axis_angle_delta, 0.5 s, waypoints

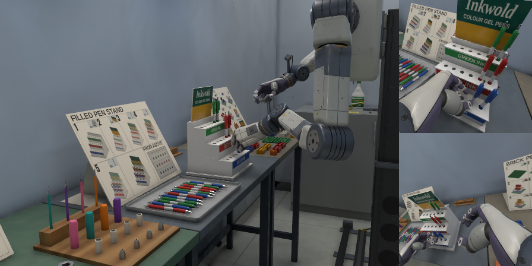R 390 -250 1072, 5 82 -57, 99 -11 -8, 30, tips 15 24 124, 24 69 126, 7 69 125, -10 40 66, -22 39 60. L 410 -8 919, 44 -58 -69, -79 -61 1, 7, tips 15 -31 125, 15 -63 126, 6 -44 73, -10 -41 65, -21 -39 59. Base. Camera -65 1373 1221, 41 -89 -17, -91 -42 -1

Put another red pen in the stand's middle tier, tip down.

right position: 0.0 0.1 0.0; gripper: 3.1; thumb: 0.0 -0.1 0.1; middle: 0.0 0.0 0.0; ring: 0.0 0.0 0.0; little: 0.0 0.0 0.0
left position: -1.1 12.7 0.6; rotation: 0.60 -0.15 -0.78 32.9; gripper: 0.7; thumb: 0.0 0.1 0.0; index: 0.0 0.1 0.0; middle: 0.0 0.0 0.0; ring: 0.0 0.1 0.1; little: 0.0 0.0 0.1
base: 0.0 0.0 0.0
